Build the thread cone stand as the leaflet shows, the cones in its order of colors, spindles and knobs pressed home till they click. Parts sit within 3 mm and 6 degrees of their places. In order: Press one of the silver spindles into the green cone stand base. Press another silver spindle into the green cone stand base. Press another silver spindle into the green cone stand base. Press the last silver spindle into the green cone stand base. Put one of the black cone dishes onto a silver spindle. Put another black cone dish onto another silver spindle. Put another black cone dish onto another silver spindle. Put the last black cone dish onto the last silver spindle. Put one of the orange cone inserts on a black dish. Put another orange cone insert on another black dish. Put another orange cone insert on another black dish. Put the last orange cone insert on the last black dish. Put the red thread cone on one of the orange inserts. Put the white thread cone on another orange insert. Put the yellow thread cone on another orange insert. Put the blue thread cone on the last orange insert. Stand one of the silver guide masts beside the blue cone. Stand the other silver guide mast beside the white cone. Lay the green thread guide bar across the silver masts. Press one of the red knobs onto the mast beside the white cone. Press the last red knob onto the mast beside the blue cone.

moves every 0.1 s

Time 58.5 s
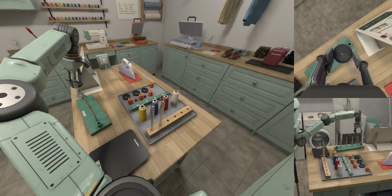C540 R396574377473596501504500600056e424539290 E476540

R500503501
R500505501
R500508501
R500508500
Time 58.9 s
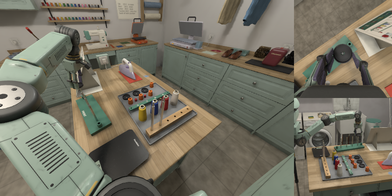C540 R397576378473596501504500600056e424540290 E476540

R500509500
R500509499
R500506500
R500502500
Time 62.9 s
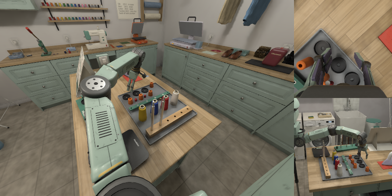C540 R473605410473596505520501598066e455554324 E476540

R563502508501504500500
R554503507500503500500
R539504505500502500500
R521502503
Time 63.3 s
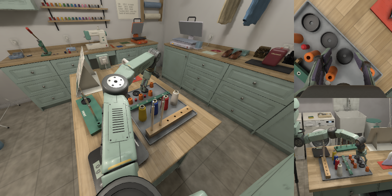C540 R495606413473596506524501597066e469555329 E476540

R507500501
hold
hold
R499511501
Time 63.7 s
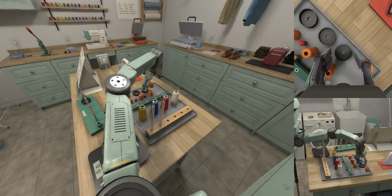C540 R497606413473596507524500597066e471555330 E476540

R499519502
R499517501
hold
R500500500
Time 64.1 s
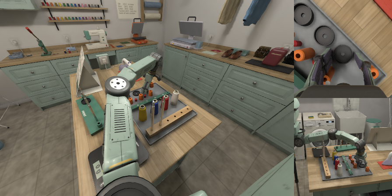C540 R497612413473596507524500597066e470558330 E476540

hold
R500500500500501500460
R500500500500501500460
R500500500500500500460
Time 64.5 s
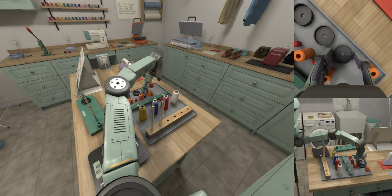C540 R497612413473596507525500597059e470558330 E476540

R500500500500500500460
R500500500500500500490
R500500500500500500490
R500500500500500500490
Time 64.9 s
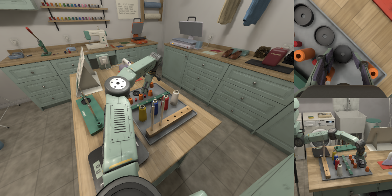C540 R497612413473596507525500597057e470558330 E476540

hold
hold
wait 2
R495486497500499500500
R487471493
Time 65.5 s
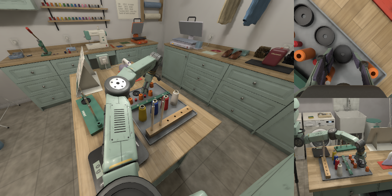C540 R496610413473596507525500597057e469557330 E476540

R470464483500498500500
R456468475500497500500
R445472469499496500500
R442475467499496499500
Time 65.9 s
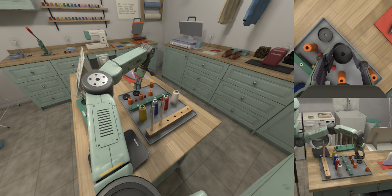C540 R480596404473596507521499598057e454548321 E476540

R442477467499495500500
R442478467499495500500
R443478467499495500500
R443478468499496500500
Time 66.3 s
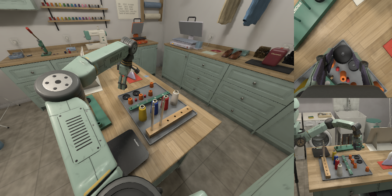C540 R457587391473596505515499599057e437541306 E476540

R442478468499496500500
R442478468499496500500
R444478468500496500500
R444478468500496500500
